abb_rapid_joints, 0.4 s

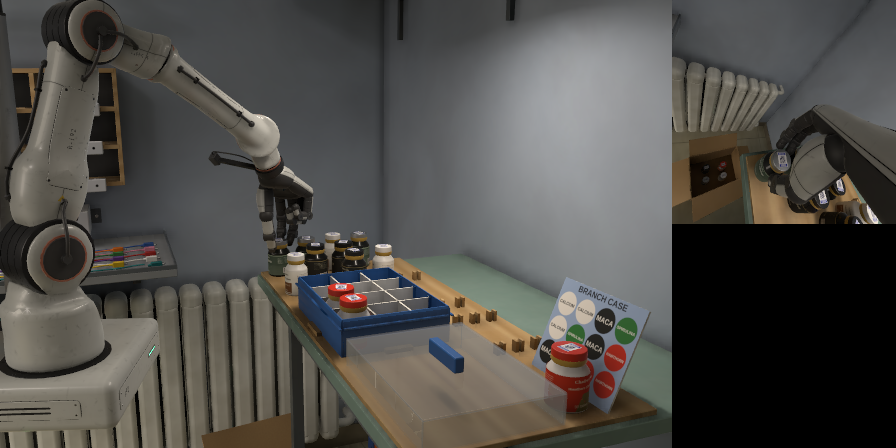R joints -48 10 113 21 29 -49, 404 478 93, 0 0 -100, 38 92 0, 48, tips 21 32 176, 34 101 178, 9 101 178, -14 57 94, -30 55 85. Torso joints 468. Base. Camera 492 -1003 446, 3 98 -21, 100 -3 -1
MoveAbsJ [-47.9,9.6,112.6,20.9,29.3,-49.3], vmax, fine, tool0;
g_MoveTo 47.7;
Set_thumb [21.4,31.8,176.3];
Set_index [33.6,100.7,178.1];
Set_middle [8.8,100.8,177.8];
Set_ring [-13.8,57.1,93.9];
Set_little [-30.5,55.5,84.7];
Set_torso [468.5];
Set_base [0.0,0.0,0.0];

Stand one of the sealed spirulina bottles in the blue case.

MoveAbsJ [-47.8,9.6,112.7,21.1,29.1,-49.4], vmax, fine, tool0;
g_MoveTo 40.4;
Set_thumb [21.4,35.8,176.3];
Set_index [33.6,95.7,178.1];
Set_middle [8.8,95.8,177.8];
Set_ring [-13.8,57.1,94.4];
Set_little [-30.2,55.5,85.2];
Set_base [-0.1,0.0,0.0];
